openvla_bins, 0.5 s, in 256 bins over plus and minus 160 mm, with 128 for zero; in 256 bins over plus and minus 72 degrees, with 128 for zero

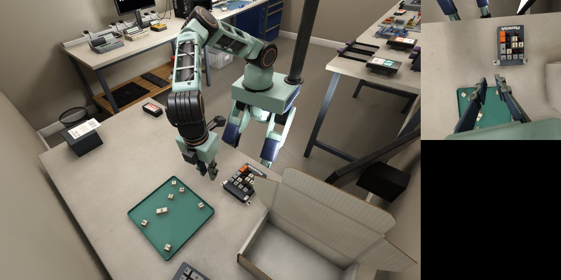R -7 100 665, 15 60 78, 85 33 -42, 24. Base. Camera 642, -7 -71 -70

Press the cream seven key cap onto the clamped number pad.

92 143 117 124 70 71 45 128 128 128
